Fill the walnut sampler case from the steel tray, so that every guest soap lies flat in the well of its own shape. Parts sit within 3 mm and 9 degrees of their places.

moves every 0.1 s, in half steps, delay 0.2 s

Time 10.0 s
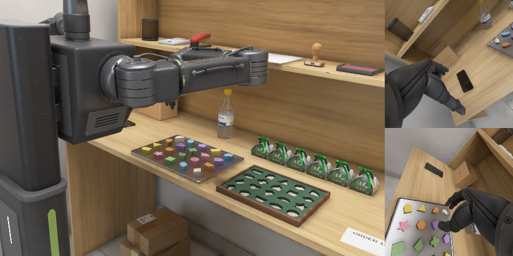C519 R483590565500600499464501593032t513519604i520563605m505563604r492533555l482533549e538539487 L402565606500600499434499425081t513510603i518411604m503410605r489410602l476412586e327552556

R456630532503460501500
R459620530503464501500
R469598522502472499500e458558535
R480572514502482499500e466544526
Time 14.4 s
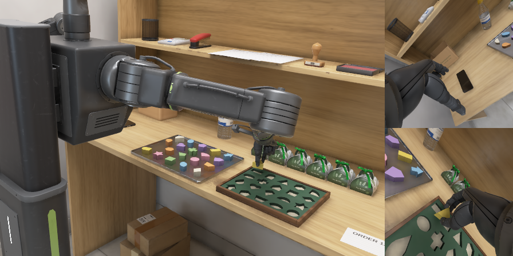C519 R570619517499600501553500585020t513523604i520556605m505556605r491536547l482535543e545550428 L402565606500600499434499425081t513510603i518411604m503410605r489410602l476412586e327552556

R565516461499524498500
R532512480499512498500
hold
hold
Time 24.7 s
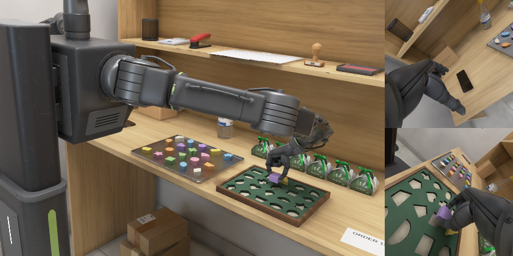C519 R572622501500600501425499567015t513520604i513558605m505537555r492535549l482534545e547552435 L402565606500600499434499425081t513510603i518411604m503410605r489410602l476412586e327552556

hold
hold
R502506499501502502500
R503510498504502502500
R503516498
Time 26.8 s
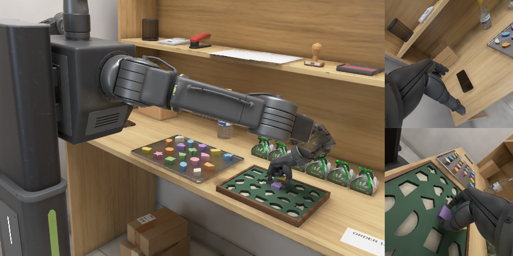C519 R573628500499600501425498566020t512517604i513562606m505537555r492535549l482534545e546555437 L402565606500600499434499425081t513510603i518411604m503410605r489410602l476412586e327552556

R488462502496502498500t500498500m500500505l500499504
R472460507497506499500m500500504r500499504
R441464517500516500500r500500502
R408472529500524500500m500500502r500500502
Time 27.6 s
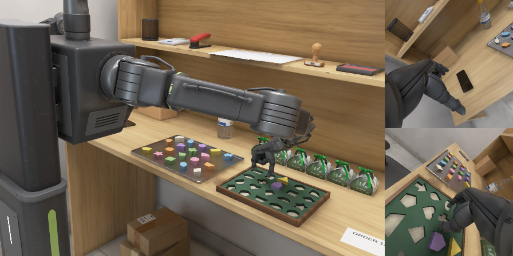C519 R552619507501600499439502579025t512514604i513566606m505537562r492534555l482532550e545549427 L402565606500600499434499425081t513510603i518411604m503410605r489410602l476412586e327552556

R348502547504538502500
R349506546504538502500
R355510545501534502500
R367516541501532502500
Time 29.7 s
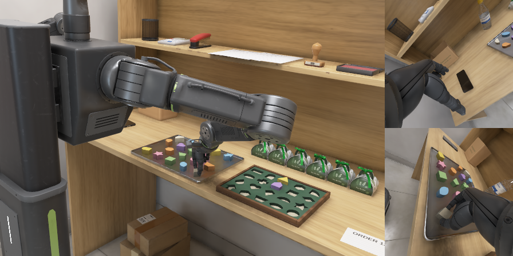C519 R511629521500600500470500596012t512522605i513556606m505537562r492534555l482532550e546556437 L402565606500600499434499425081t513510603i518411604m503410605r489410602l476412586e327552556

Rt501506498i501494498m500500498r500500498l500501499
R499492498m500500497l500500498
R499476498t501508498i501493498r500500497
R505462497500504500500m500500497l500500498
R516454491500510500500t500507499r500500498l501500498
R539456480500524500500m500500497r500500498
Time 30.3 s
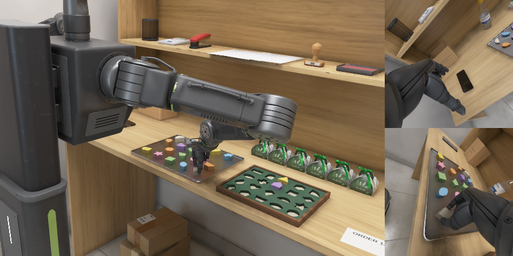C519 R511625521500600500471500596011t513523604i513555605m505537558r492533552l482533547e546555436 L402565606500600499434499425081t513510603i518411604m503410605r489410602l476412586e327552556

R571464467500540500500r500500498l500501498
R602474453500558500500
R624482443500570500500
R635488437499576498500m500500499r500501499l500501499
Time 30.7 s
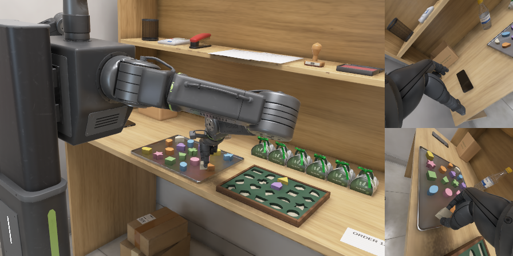C519 R520619517500600500489500599011t512523604i513555605m505537556r492533550l482534545e545551427 L402565606500600499434499425081t513510603i518411604m503410605r489410602l476412586e327552556

R640492434499580498500
R643494435499580498500
R643496435501582497500
R641498436501582497500r499501499
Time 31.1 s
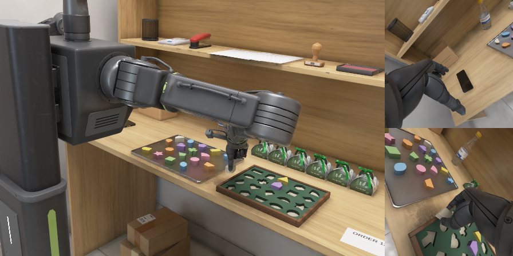C519 R545618506499600500538501592011t512523604i513555605m506537555r492534549l482535544e540549414 L402565606500600499434499425081t513510603i518411604m503410605r489410602l476412586e327552556

R641500436501582497500
R642504433499580498500
R643506435499580498500e504494502
R638508435499578498500e509496516
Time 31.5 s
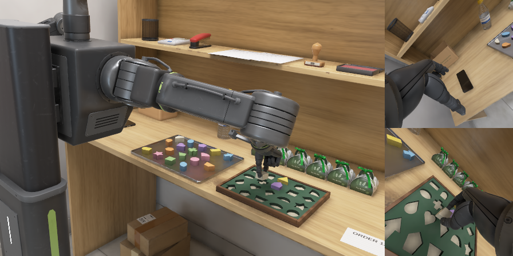C519 R569618495499600500575500566011t512523604i513555605m506537555r491535549l482535544e538547410 L402565606500600499434499425081t513510603i518411604m503410605r489410602l476412586e327552556

R630510442499576498500
R608514450499564498500
R579518465499546498500
R545518479499528498500
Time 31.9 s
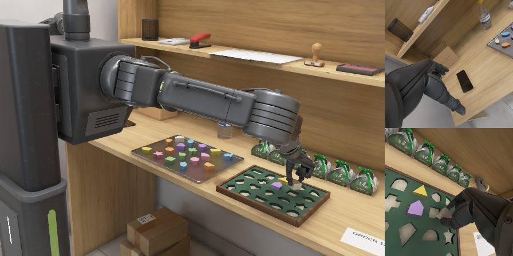C519 R589620486499600500595501531011t512523604i513555605m506537555r491535549l482535544e540547413 L402565606500600499434499425081t513510603i518411604m503410605r489410602l476412586e327552556

R522512490
hold
hold
R499500498
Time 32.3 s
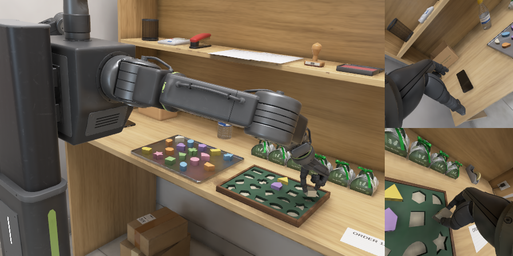C519 R593622484500600500597500522011t512523604i513555605m506537555r491535549l482535544e541548415 L402565606500600499434499425081t513510603i518411604m503410605r489410602l476412586e327552556

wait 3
R497504499
R496508498500502500500
R496516498
R499518498
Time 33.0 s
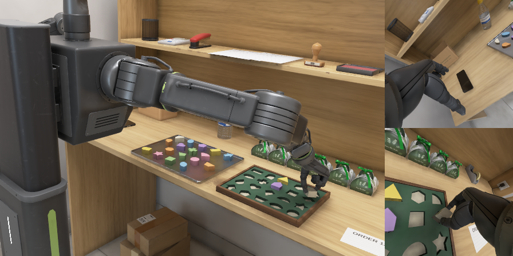C519 R593623484500600500597500522011t512523604i513555605m506537555r491535549l482535544e541548415 L402565606500600499434499425081t513510603i518411604m503410605r489410602l476412586e327552556

R499522498
R499520498
R497514499
hold
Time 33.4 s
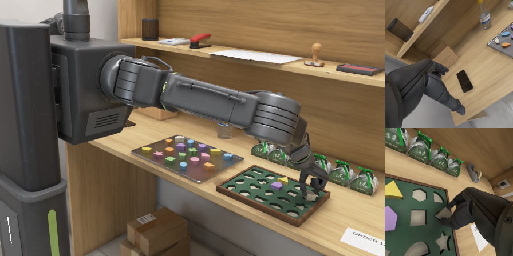C519 R593626484500600500598500522011t512523604i513555605m506537555r491535549l482535544e541550416 L402565606500600499434499425081t513510603i518411604m503410605r489410602l476412586e327552556

hold
R499500498
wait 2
R500500500t501504499i500497499
Rt501500500i500499500
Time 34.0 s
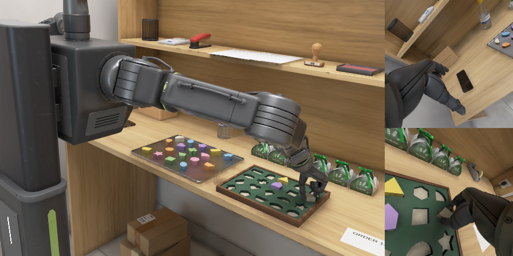C519 R593627483500600500598500522011t512523604i513555605m506537555r491535549l482535544e541550417 L402565606500600499434499425081t513510603i518411604m503410605r489410602l476412586e327552556

Rt500499500i500501500
R499500498t499498500i500502500
Rt499498500i500502500
R499498498t500497500i500503500
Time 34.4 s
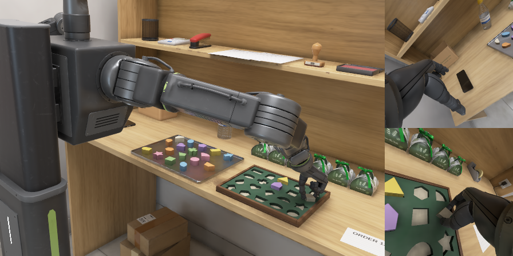C519 R593628484500600500598500522013t513521605i513557605m506537555r491535549l482535544e541550417 L402565606500600499434499425081t513510603i518411604m503410605r489410602l476412586e327552556

R499486498t500493500i500506500m500500503r500500502l500499502
R497472499m500500505l500499503
R488462507502498499500i500504500m500500505r501498503l500500503
R472460516502496499500m500500504r500498503l500500502
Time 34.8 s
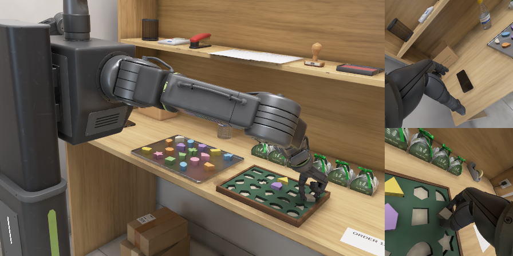C519 R593627484500600500598500522020t512517604i513562605m506537557r491535550l482534545e541550416 L402565606500600499434499425081t513510603i518411604m503410605r489410602l476412586e327552556

R443464537500490500500r500499503
R411472558500484500500l500500501
R381482579500476500500r500500502l500500501
R364488589500474500500
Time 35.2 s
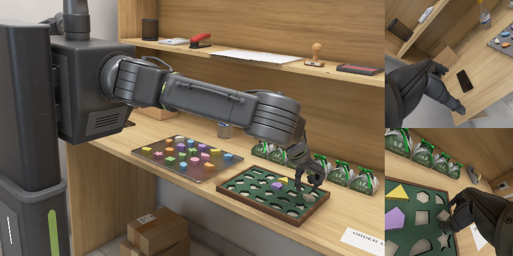C519 R586620489500600500597500526024t512514604i513564605m506537562r492533554l481534548e541548415 L402565606500600499434499425081t513510603i518411604m503410605r489410602l476412586e327552556

R357492593500472500500e519512549
R354496595501472502500r500501501l501499501e522514568
R354500595501472502500
R354504595501472502500
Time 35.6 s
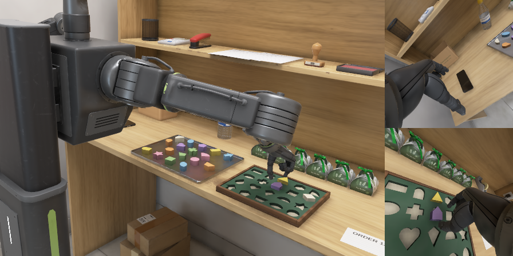C519 R564619504501600500592499540024t512514604i513564605m505537562r492533555l482534549e543550422 L402565606500600499434499425081t513510603i518411604m503410605r489410602l476412586e327552556

R354508595498470501500
R355510594499470503500e511538616
R362512590501472502500e505526626
R373516581501476502500e501506631
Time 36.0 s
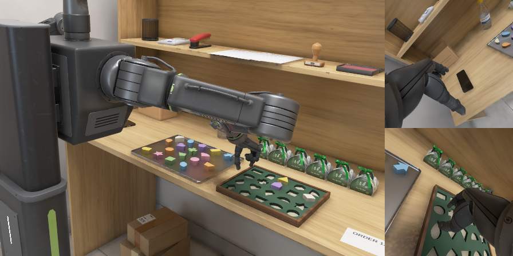C519 R540620520501600500584500555024t512514604i513564605m505537562r492534556l482533550e547556438 L402565606500600499434499425081t513510603i518411604m503410605r489410602l476412586e327552556

R404522561500482500500e497494612
R436524541500488500500e496486585
R467518519e495490549
hold
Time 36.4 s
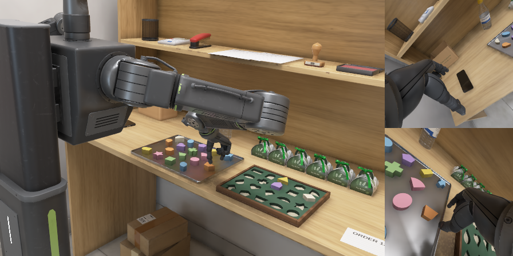C519 R522623532500600500577500564024t512514604i513564605m505537562r492534556l482533550e547556458 L402565606500600499434499425081t513510603i518411604m503410605r489410602l476412586e327552556

hold
R501500497
hold
hold
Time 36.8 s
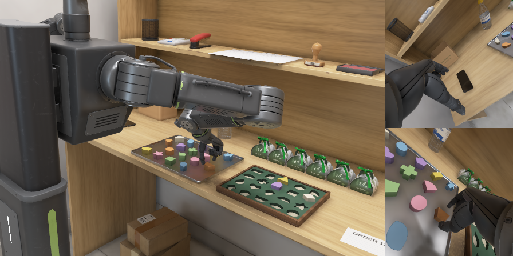C519 R520624533500600500576500565024t512514604i513564605m505537562r492534556l482533550e546556460 L402565606500600499434499425081t513510603i518411604m503410605r489410602l476412586e327552556

R502512499t501505500i500496500e499496507
R502522499e499492514
R500526500t500505500i500496500e498494517
R499518498t500504500i500496500
R499510498t500504500i500496500
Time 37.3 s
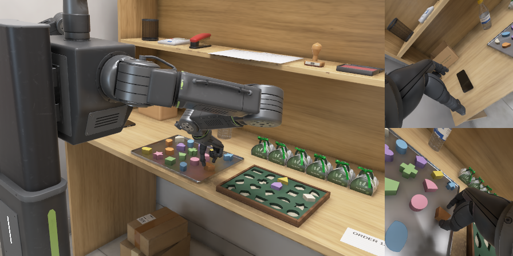C519 R521627533500600500576500565018t513518604i513561605m506537562r492534556l482533550e546555462 L402565606500600499434499425081t513510603i518411604m503410605r489410602l476412586e327552556

Rt500504500i500496500
Rt500504500i500496500
Rt500504500i500496500
Rt500501500i500499500
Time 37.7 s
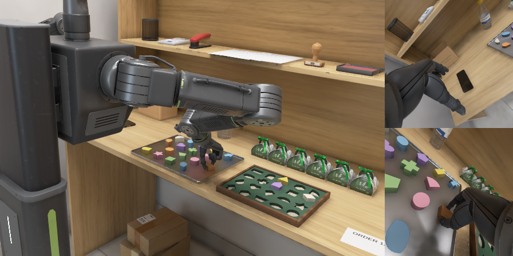C519 R521629533500600500576500565011t513523605i513556606m506537562r492534556l482533550e546555463 L402565606500600499434499425081t513510603i518411604m503410605r489410602l476412586e327552556

R501496497t500505499i501495499m500500499r500500499
R501484497t500507498i501494498m500500497r500500497l500500498
R501468497t500508498i501492498
R506456490500498500500m500500497l501500498
R514452476t501507498m500500497r500500498l501500498
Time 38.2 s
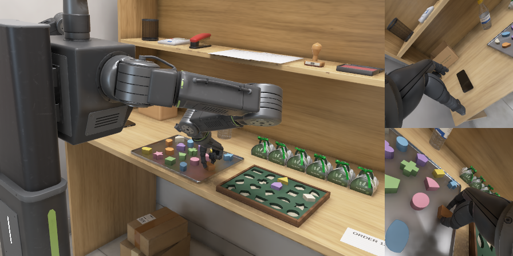C519 R521627533500600500576500565010t513524604i513555605m506537560r492534553l482533548e546554462 L402565606500600499434499425081t513510603i518411604m503410605r489410602l476412586e327552556

R533458449500496500500r500500498e514466428
R552466422500494500500m500500497r500500498l500500498e513464389
R569478399500492500500
R579484384500490500500
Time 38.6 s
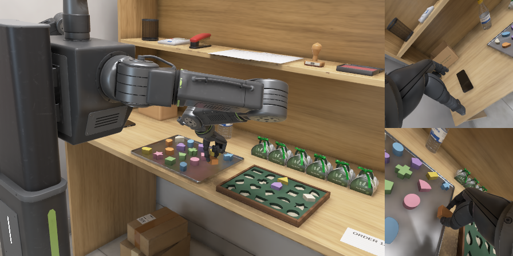C519 R525620527500600500575500566010t513524604i513555605m506537556r492534551l483533546e548549452 L402565606500600499434499425081t513510603i518411604m503410605r489410602l476412586e327552556

R583490379500490500500r500501499l500501499
R586494375500490500500
R587500377500490500500
R585504378500490500500r500501499
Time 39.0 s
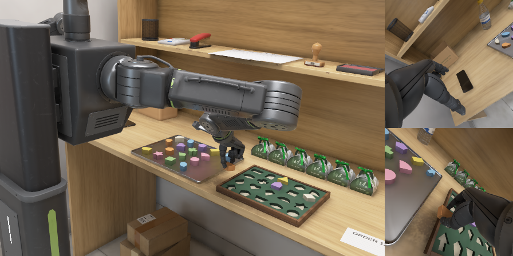C519 R538618508500600500571500570010t513524604i513555605m506537555r492534550l482534545e545546424 L402565606500600499434499425081t513510603i518411604m503410605r489410602l476412586e327552556

R581510383500492500500
R572512392500492500500
R557518417
R537522444
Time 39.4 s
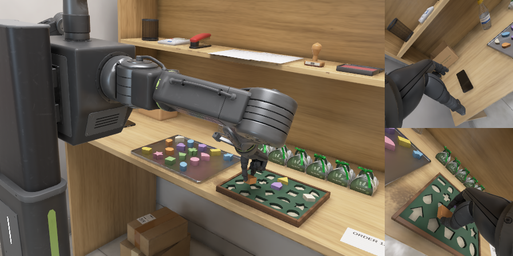C519 R552619488500600500567500574010t513524604i513555605m506537555r492535549l482534545e533545401 L402565606500600499434499425081t513510603i518411604m503410605r489410602l476412586e327552556

R520518470
hold
hold
hold
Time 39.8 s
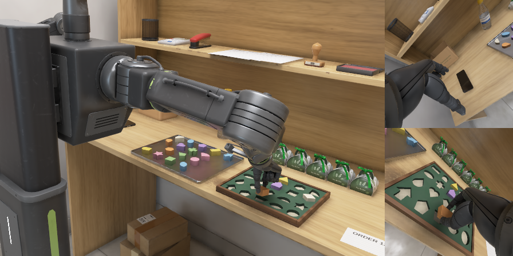C519 R557622481500600500566500575010t513524604i513555605m506537555r492535549l482534545e529545397 L402565606500600499434499425081t513510603i518411604m503410605r489410602l476412586e327552556

hold
R500500500500498500500
hold
R497504499
R496510498502498499500
R496516498
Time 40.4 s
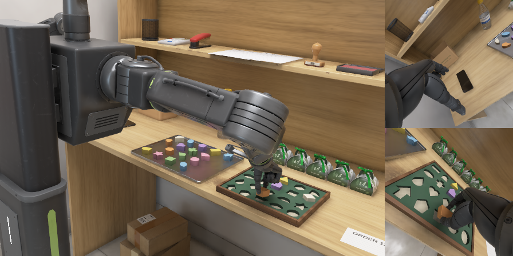C519 R557622481500600500566500576010t513524604i513555605m506537555r492535549l482534545e529545397 L402565606500600499434499425081t513510603i518411604m503410605r489410602l476412586e327552556

R498520497
R499522498
R497522499
hold
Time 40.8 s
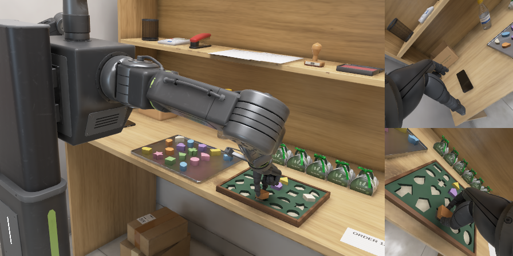C519 R556625481500600501565499576010t513524604i513555605m506537555r492535549l482534545e530545398 L402565606500600499434499425081t513510603i518411604m503410605r489410602l476412586e327552556

hold
hold
hold
R501500497t500503499i500496499
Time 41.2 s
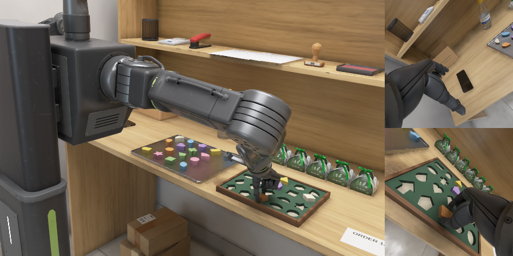C519 R556627481500600501565499576010t513524604i513555605m506537555r492535549l482534545e531545399 L402565606500600499434499425081t513510603i518411604m503410605r489410602l476412586e327552556

R502502499t500499500i500499500
Ri500501500
Rt500499500i500502500
Rt500498500i500503500
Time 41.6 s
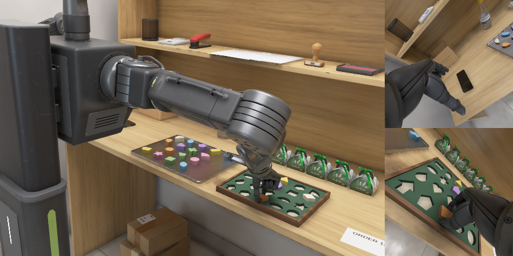C519 R557628481500600501565499576012t513522604i513556605m506537555r492535549l482534545e531545399 L402565606500600499434499425081t513510603i518411604m503410605r489410602l476412586e327552556

R497496499t500497500i500503500
R497486499t500492500i500508500m500500503r500500502l500500501
R497472499t500492500m500500505r500500503l500499503
R490462506498500501500i500505500m500500505
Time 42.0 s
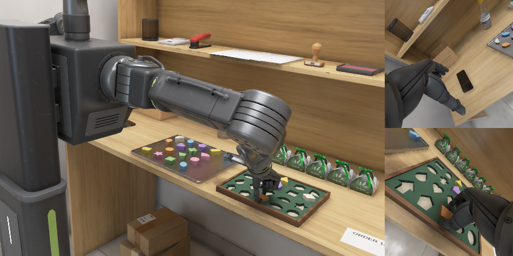C519 R556627481500600501565499576020t512517604i513563605m506537557r492535550l482534545e531545399 L402565606500600499434499425081t513510603i518411604m503410605r489410602l476412586e327552556

R478460517498498501500i500502500m500500504l500500503
R450466542500496500500r500500502
R422476565500492500500
R397484586500490500500m500500501l500500501
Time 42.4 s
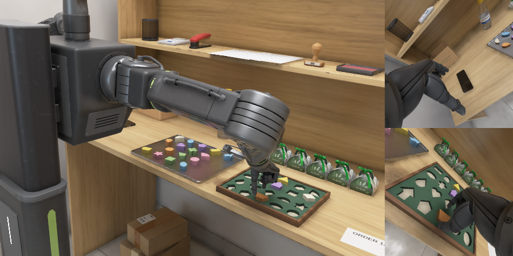C519 R552621485500600500564500577026t512513604i513566605m506537561r492535553l482534549e530545398 L402565606500600499434499425081t513510603i518411604m503410605r489410602l476412586e327552556

R385490597500488500500r500499501e564508601
R377492604500488500500e570508628
R376494605500488500500r500499502l501499501e568508652
R376496605500488500500
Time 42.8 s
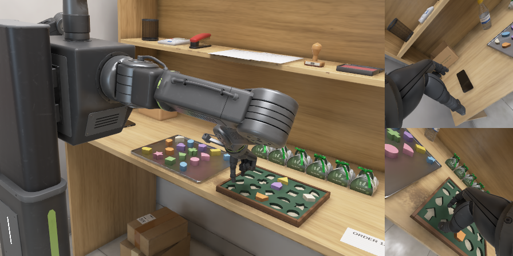C519 R536619499500600500560500580026t512513604i513566605m506537562r492534554l482533549e540546413 L402565606500600499434499425081t513510603i518411604m503410605r489410602l476412586e327552556

R375498603500488500500
R373498604501488502500e521530686
R373500604501488502500e501534688
R374500606503488501500e482524692
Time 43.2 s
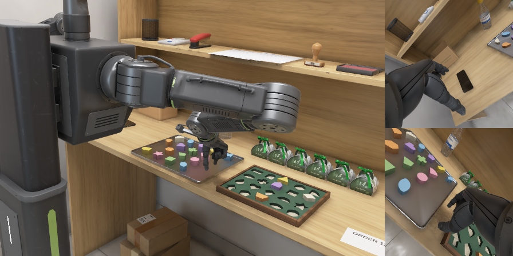C519 R516619517500600499554500584026t512513604i513566605m506537562r492534556l483533550e548550441 L402565606500600499434499425081t513510603i518411604m503410605r489410602l476412586e327552556

R374504606503488501500e460494705
R374504606503488501500e438460710
R373506604500488500500e416442704
R375506603500488500500e394438686
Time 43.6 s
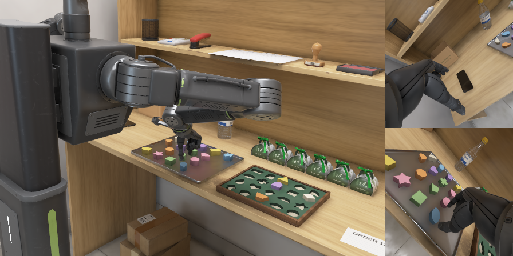C519 R495620535500600500549500587026t512513604i513566605m506537562r492534556l483533550e543550474 L402565606500600499434499425081t513510603i518411604m503410605r489410602l476412586e327552556

R376508602500488500500e386460656
R383510598502488499500e392492621
R392512589503488501500e403512592
R417514568e426526560
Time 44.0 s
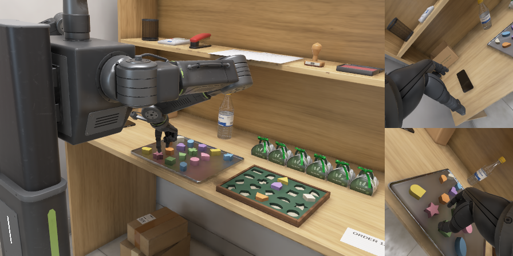C519 R475621553501600499543500590026t512513604i513566605m506537562r492534556l483533550e526543503 L402565606500600499434499425081t513510603i518411604m503410605r489410602l476412586e327552556

R444516543501494502500e450524538
R471514521e473520518
Re488512507
Le501500502
